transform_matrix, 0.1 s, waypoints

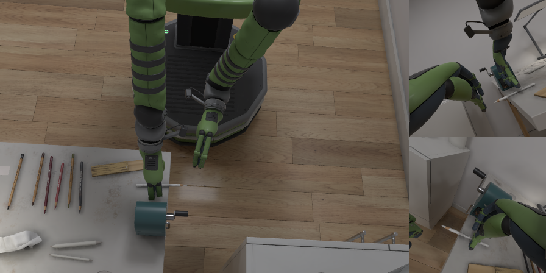R 717 -134 788, -2 2 -100, 100 0 -2, 27, tips 15 20 147, 23 62 143, 6 62 143. L 654 -21 799, 76 -16 -63, -64 0 -77, 17, tips 15 -24 147, 23 -56 144, 6 -56 144. Camera 1112 -75 2015, -40 5 -91, -3 100 7
right matrix: 0.003 1.000 -0.021 0.717 1.000 -0.003 0.018 -0.134 0.018 -0.021 -1.000 0.788; gripper: 0.027; thumb: 0.015 0.020 0.147; index: 0.023 0.062 0.143; middle: 0.006 0.062 0.143
left matrix: -0.124 -0.641 0.757 0.654 -0.986 -0.004 -0.164 -0.021 0.108 -0.767 -0.632 0.799; gripper: 0.017; thumb: 0.015 -0.024 0.147; index: 0.023 -0.056 0.144; middle: 0.006 -0.056 0.144

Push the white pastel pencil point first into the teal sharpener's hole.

right matrix: 0.000 0.998 0.068 0.714 0.999 -0.003 0.041 -0.149 0.041 0.068 -0.997 0.804; gripper: 0.029; thumb: 0.015 0.019 0.147; index: 0.023 0.061 0.143; middle: 0.006 0.063 0.143
left matrix: -0.070 -0.658 0.750 0.667 -0.995 -0.013 -0.104 -0.039 0.078 -0.753 -0.653 0.787; gripper: 0.015; index: 0.023 -0.054 0.143
